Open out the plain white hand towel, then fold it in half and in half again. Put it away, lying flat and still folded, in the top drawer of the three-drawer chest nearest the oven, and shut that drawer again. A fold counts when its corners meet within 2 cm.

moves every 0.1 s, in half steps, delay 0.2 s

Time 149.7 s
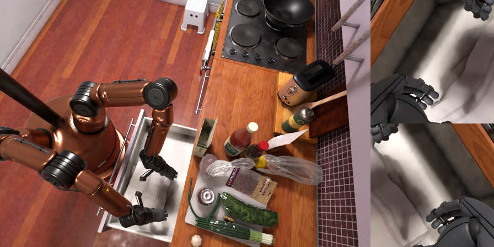C568 R481767241486599501599514492038t513514605i518565605m503565605r490565602e414671276 L491767285487599505409486538038t513486604i518436605m503436605r490435602e488658340

R499508504499500494500 L498508500497500493500
R498510508500500492500e488492473 L500512502497500493500
R496510507500500490500 L498512501496500493500
R496512507500500490500 L498512501496500491500
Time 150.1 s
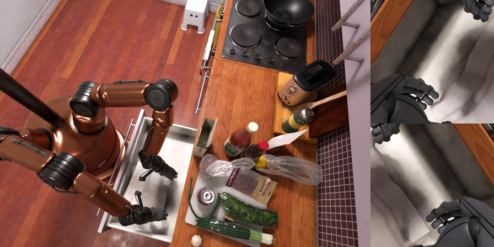C568 R481769242490599501599510492038t513514605i518565605m503565605r490565602e414671275 L491768285490599504408489538038t513486604i518436605m503436605r490435602e489659340

R498512508498500491500 L498512500496500491500
R498512508498500491500 L500512500496500491500
R497512505500500492500 L498514501497500493500
R498512501 L498514501499500496500
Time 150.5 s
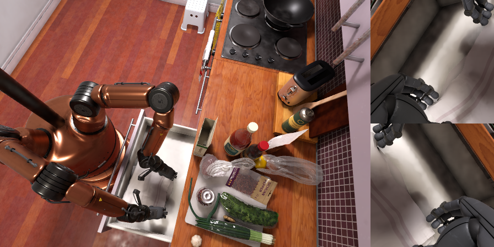C568 R481771244497600500600503492038t513514605i518565605m503565605r490565602e410669267 L491771285497600501408496538038t513486604i518436605m503436605r490435602e490664340

R500512502 L500514500
R500514502 L502514500
R500514500 L500514500
R500510500500500498500 L498512500
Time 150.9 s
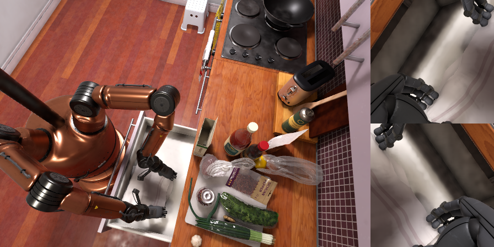C568 R480774244500600500600500492038t513514605i518565605m503565605r490565602e406672260 L491774285499600501408499538038t513486604i518436605m503436605r490435602e492668339

R498508500
R498506500 L500504500
Ri500500501
Rm500500501
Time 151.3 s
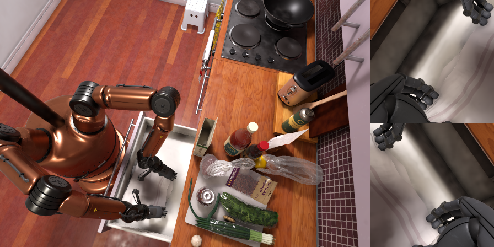C568 R480776244501600500600499492038t513514605i518565605m503565605r490565602e405674257 L491776285500600501408499538038t513486604i518436605m503436605r490435602e492670339

Lt500500501m500499501
Rt500505500i500494500m500495501r500495500 Lt500495501i500505500m500504501r500505500
Rm500495500 Lt500495500m500505500
Rt500505500i500493500m500494500r500494500 L500504502500500500500t500494500i500506500m500505500r500505500
Rt500505500i500493500m500494500r500494500 Lt500494500i500506500m500505500r500505500
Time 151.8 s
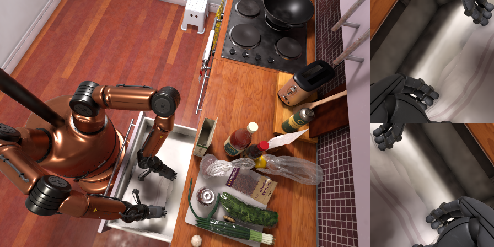C568 R480776244501600500600499492036t513514605i518563606m503564606r490564602e405674257 L491776285500600500408500538036t512486605i518437605m503437605r490436602e492670339

Rt500505500i500493500m500494500r500494500 Li500506500m500505500r500505500
Rt500506500i500493500m500494500r500494500 Lt500494500i500506500m500505500r500505500
Rt500506500i500492500m500494500r500494500 Lt500493500i500507500m500505500r500505500
Rt500506499i500492499m500494499r500494500 Li500507499m500505500r500505500
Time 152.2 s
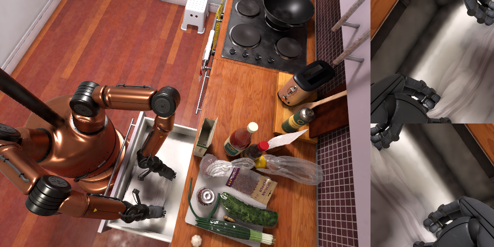C568 R480776244501600500600499492023t513519605i518555606m503555605r490555602e405674257 L491776285500600500408500539024t512480605i518444606m503444605r490444602e492670339

Rt500507500i500491499m500494500r500494500 L500506502t500493499i500507499m500505500r500505500
Rt500507499i500492499m500495500r500494500 Lt500492499i499507499m500505500r500505500
Rt500507500i500493499m500495500r500494499 Lm500505500r500505500
Rt500503499i499492498m500494500r500494499 Lt500498500i500506500m500505500r500505500
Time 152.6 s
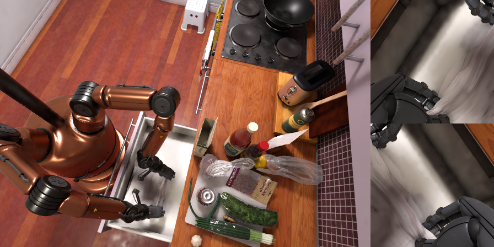C568 R481776244501600500600499493012t513524605i518548606m503549605r489549603e405674257 L491776285500600500408500539014t512476605i518450606m503448605r490449602e492671339

Ri499497499m500494500r500494500 Lt500499499i500506499m500506499r500505500
Rm500494499r500495500 Li500507499m500506500r500505500
Rt500505499i500497499m500495499 Li500508498m500506499r500505500
Rt500513497i500493498m500497498 Lm500506499r500505500
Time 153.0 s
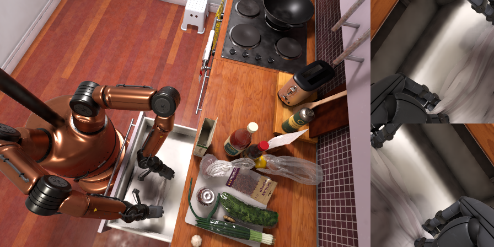C568 R481776244501600500600499493008t513523605i518543606m503544606r489541602e405674257 L491776285500600500408500539009t512475605i518454606m503454606r490456602e492670339

Rt501521494i499489496m501495497 Lm500506499
Rt502527491i498486494m501494496 Lt500495499i499503499m500502499
Lt501487497i498507497m500503498
Lt502479494i498511495m501505497
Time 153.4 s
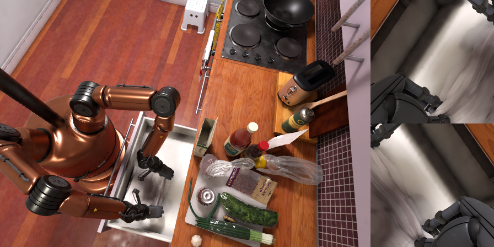C568 R481776244501600500600499493005t513524605i518542605m504543606r489539602e405674257 L491776285500600500408500539007t512477605i518458605m503458606r490461602e492671339

Rm500493497 Lt502475492i498514494m501506497
hold
Rt502525491
Rt502526491 Lt502476491m500507497
Rm500492497
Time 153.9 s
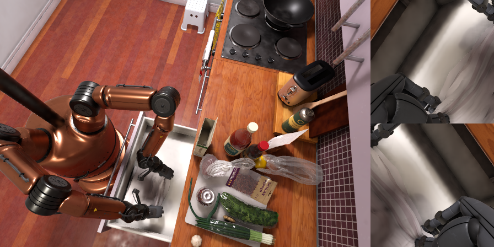C568 R480776244501600500600499492005t513525605i519541605m504543606r489539602e405674257 L491776285500600500408500539004t513475605i519459605m504458605r490461602e492671339

Rm500492496 Li497514494
Ri497486493 Lt502475491m501507497
Rm502492496
Rt502526490m502492496
hold
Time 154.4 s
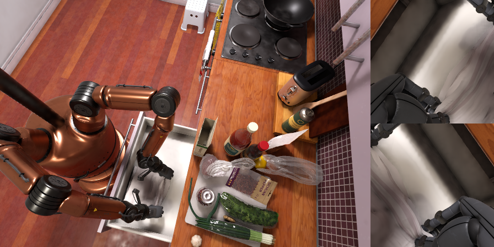C568 R480776244501600500600499493004t513525605i519541605m502542606r489539602e405674257 L491776285500600500408500539003t513475605i518459605m503459605r490461602e492671339

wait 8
R500498500 L500496502
R500488500 L500486502
R498478500 L502478500
R498468500 L500468500
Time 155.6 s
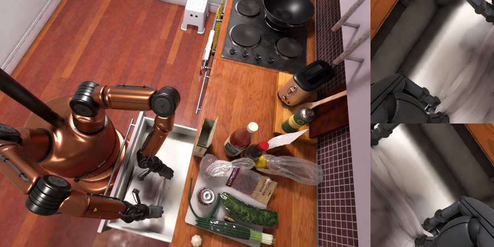C568 R480775244501600500600499492004t514525605i520542605m503543606r489539602e405673257 L491775285500600500408500538003t513474605i518459605m503459606r490461602e492670339

R500462500 L500462500
R504460499 L504458501
R506456499 L506456501
R506452499 L508452500
